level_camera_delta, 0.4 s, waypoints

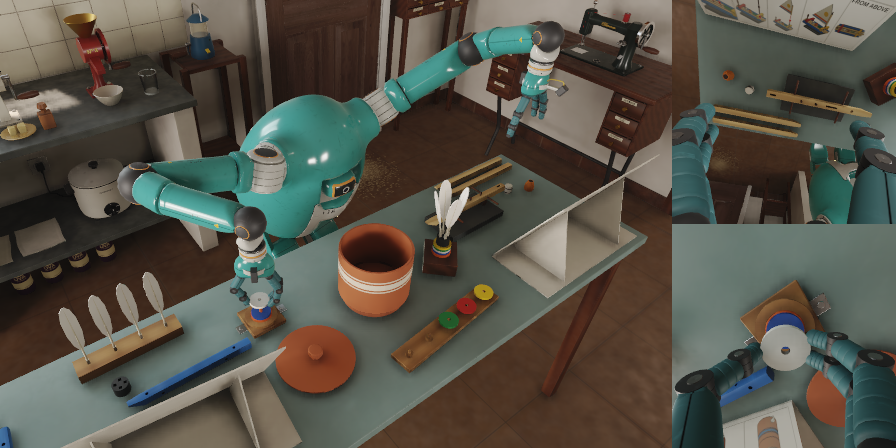R -181 932 833, -1 100 -1, 99 1 10, 40, tips 0 -28 145, 12 29 146, -12 28 146. L 520 689 1262, 0 100 1, -71 0 -71, 126, tips 0 75 145, 12 -74 147, -12 -74 147. Base. Camera 1007, 0 64 77, 100 0 0

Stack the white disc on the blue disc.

R500510501499500497485t500510498i500493498m500492498 L500500500 B500500500
